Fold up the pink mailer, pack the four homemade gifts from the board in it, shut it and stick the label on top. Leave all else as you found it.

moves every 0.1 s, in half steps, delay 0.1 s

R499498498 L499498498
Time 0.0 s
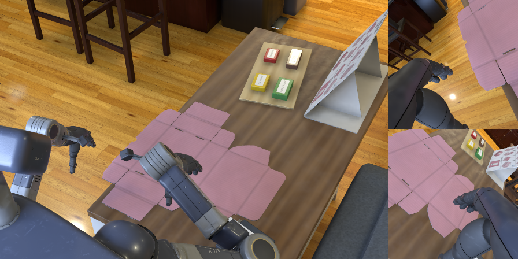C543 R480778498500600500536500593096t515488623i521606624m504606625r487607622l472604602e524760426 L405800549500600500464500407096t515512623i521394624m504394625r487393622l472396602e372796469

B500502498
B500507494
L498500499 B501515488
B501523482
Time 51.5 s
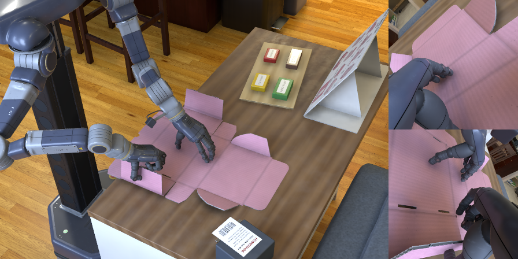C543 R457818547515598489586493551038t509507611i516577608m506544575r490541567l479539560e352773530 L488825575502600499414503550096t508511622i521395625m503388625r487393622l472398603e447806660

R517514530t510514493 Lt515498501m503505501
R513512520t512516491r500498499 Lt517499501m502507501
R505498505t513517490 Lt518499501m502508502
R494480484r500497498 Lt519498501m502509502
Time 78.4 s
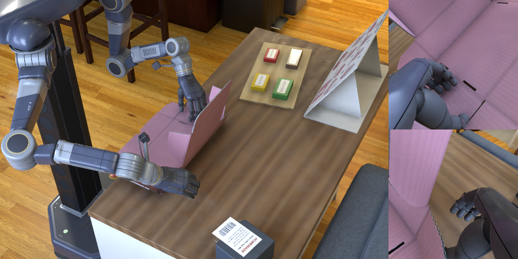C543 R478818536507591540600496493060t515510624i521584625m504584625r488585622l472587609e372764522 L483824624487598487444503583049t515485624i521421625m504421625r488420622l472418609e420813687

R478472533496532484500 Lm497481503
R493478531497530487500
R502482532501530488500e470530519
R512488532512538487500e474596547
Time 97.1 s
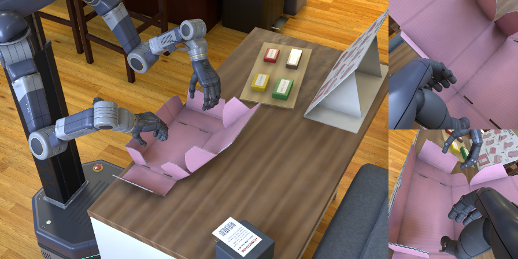C543 R458800567506600506582492557033t516524624i521572625m504573625r488575622l472577609e377797564 L498800616476595482440500580061t515491624i521415625m504415625r488415622l473413609e444799678

R537572546490536512500 L577498513490502514500
R528582526493528509500 L582502475493506510500
R521586514496522505500 L584506453496508507500
R512572508497514503500 L578508445497508503500
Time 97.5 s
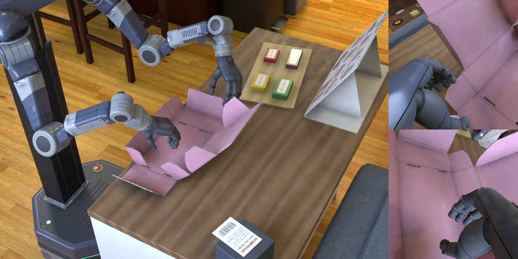C543 R465817574499600500593501537040t515520624i521574626m504574625r488575622l472577609e376802573 L516801613466591478443499582061t515491624i521415625m504415625r488415622l473413609e457788675

R503550505498506501500 L565512445498508499500
R499532502 L556516449499506498500
R498522501500502500500 L545514457499504498500
R498516501 L534512466
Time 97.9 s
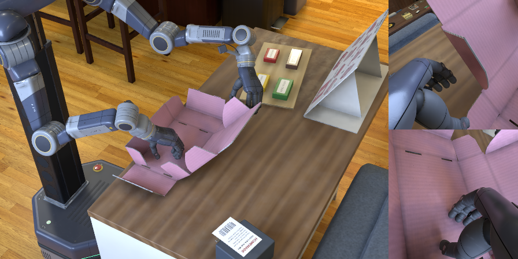C543 R466824574499600499594501534039t515520624i521573625m504574625r488575622l472577609e374804575 L528803604464591479448499585061t515491624i521415625m504415625r488415622l473413609e465775670

R496522499 L529512471501502496500
R496526499 L519510478
R496530499 L506504487
Ri500503500
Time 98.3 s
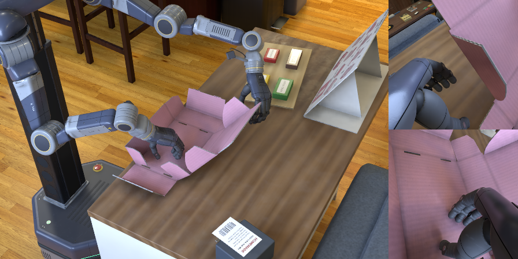C543 R466825575500600500594500534039t515519624i521572625m504574625r488575622l472577609e374804576 L533805599464591479449500586061t515491624i521415625m504415625r488415622l473413609e471756666

Ri500503501
Ri500504501m499502501
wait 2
Ri500505501 L500500500
L498500499
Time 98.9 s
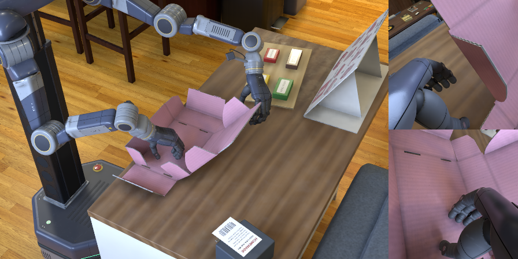C543 R466825575500600499594500534039t515519624i521572625m504573625r488575622l472577609e374804576 L533805598465591479449500586061t515491624i521415625m504415625r488415622l473413609e471755666

Ri501506502m500503501
Rt500501501
Ri500507502 L499500498
hold
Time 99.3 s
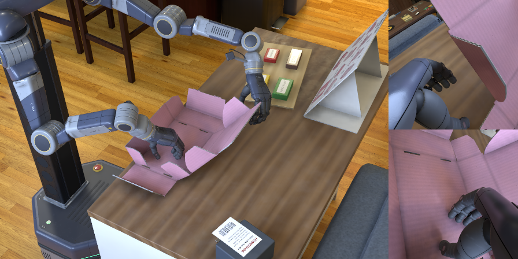C543 R466824574500600500594500534039t516519624i522572625m504574625r488575622l472577609e374804576 L533805598465591479449500586061t515491624i521415625m504415625r488415622l473413609e471756666

L500502500
Ri500508501m500502501 L498522499500494500500
L496548501498486499500
L490560499500486500500
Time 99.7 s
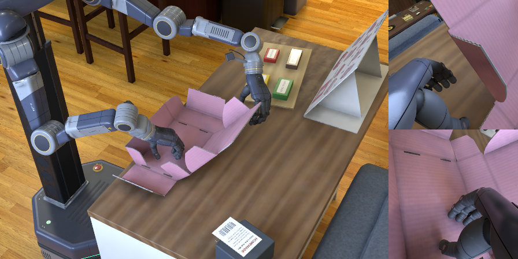C543 R466824574500600500594500534039t515520625i521573625m504575625r488575622l472577609e374804576 L533809598466591478446500584061t515491624i521415625m504415625r488415622l473413609e469764666

Rm500501501 L488556499500490500500
Ri499509501 L484550498500494500500
L480546498
Rt499499500 L475524508500504500500
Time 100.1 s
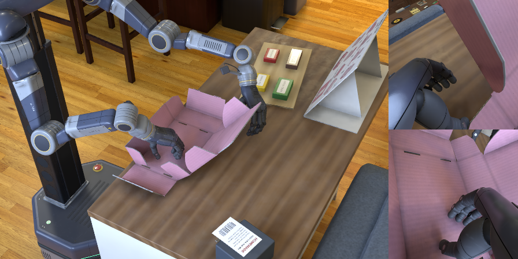C543 R466824574500600500594500534039t515520625i521573625m504575625r488575622l472577609e374804576 L530819598468591476441500580061t515491624i521415625m504415625r488415622l473413609e465773667

Ri499510501 L467500520498508499500
L466482524497508497500
L463476521495506496500
Rt499499500i499511501 L462468518490494493500t501501500
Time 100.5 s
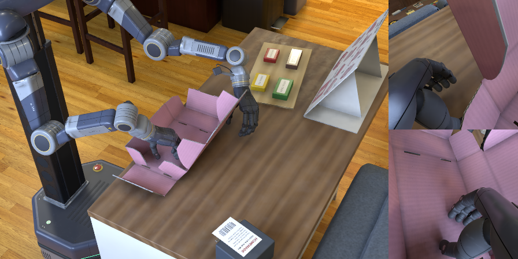C543 R466824574500600500594500534039t515520625i521573625m504575625r488575622l472577609e374804576 L523820601468592476444502583060t514490624i521415625m504415625r488415622l473413609e459783670

Rm500501501 L458464515484480491500
L458464503484468489500
Ri499512501 L463466490484456489500
Ri499512500 L471474477482450499500
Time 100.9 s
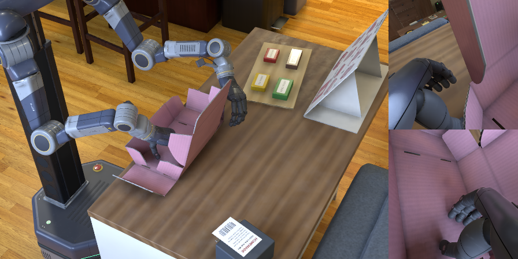C543 R466824575500600500594500534039t515519624i521573625m504575625r488575622l472577609e374804576 L514812604482590461431517570061t514491624i521415625m504415625r488415622l473413609e440801676

Rm501500500 L478486467476450510500
Ri499512500 L486500461474452518500t502500500
R496530501t499499500 L490516462473454522500
Rt500503499i500501500m500499500 L496530462473460524500
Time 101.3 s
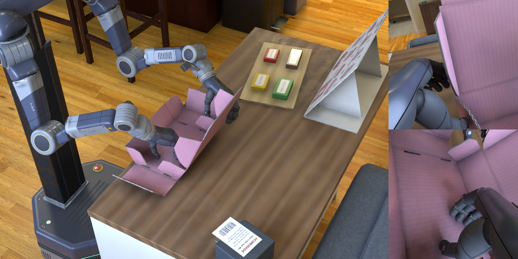C543 R466825574500600499594500534042t515519624i520577625m504575625r488575622l472577609e374804576 L510810596494580441409519536061t514491624i521415625m504415625r488415622l473413609e429806676

Rt500509499i500496500m500498500 L503540459473466522500
Rt501515498i500493500m500496500 L504534470482478514500t502500500
Rt501520496i500490499m500495499
L487504511503504497500
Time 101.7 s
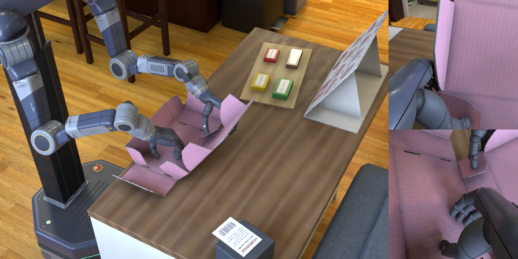C543 R466825574500600499594500534041t515520624i520577625m504574625r488575622l472577609e374804576 L510815589498569428402511514061t516491624i521415625m504415625r488415622l473413609e425807675

Rt500508499m500498500 L466498534509512490500t500500501
Rt499484504i501500502m500505502 L457494550512518487500
Rt499482504i501501502m500506502 L464490556513520489500t499500501i500501501
Rt499483503i501501502m500507502 L479478559516524488500t499499500
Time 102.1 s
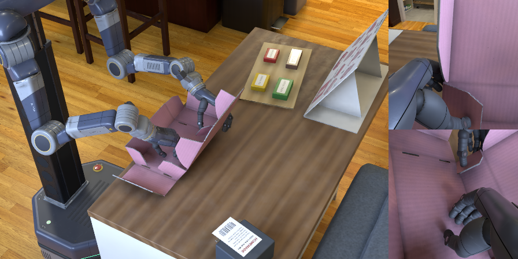C543 R467825575502600500594499534024t516533622i521574624m504571624r488575622l472577609e374805576 L503815598496574433404517524061t516491625i521414625m504415625r488415622l473413609e420810682

Rt499484502m500506502 L498462560519528485500t499497499i499505500m500501500r500506500l500506500
Rt499484501m500505501 L507446558520530479500t500488499i499509499m500503500
Rt498484501i500500501 L506434554523532475500t500479497i499512499m500506500r500499500l500498500
Rt498485501 L504448538518524480500t499504500i500497500m500499500l500495500
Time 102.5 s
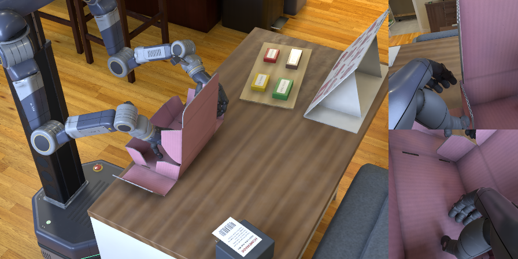C543 R467825574501600500594499533037t516523623i521575625m504574625r488575622l472577609e374804576 L502806611494584446415524546050t516484624i521421625m504417625r488420622l473418610e425809683

Rt499488501i500500501 L502478515508512492500m500498500
hold
Rt499491501 L499500496500500500500t500505500
Rt499492501m499501501 L499500498
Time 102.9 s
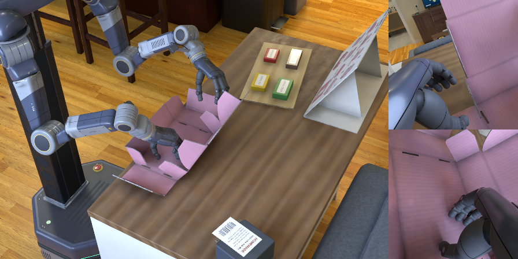C543 R467824575501600500594499533043t515517624i521574626m504576625r488575622l472577609e374804576 L503801615495587452421526555058t515489624i521417625m504416625r488415622l473413610e428808682

Rt499493501
Rt499494501m499500501 L478496511502508486500
Rt500495501 L446488531503522466500
L423484545503532453500
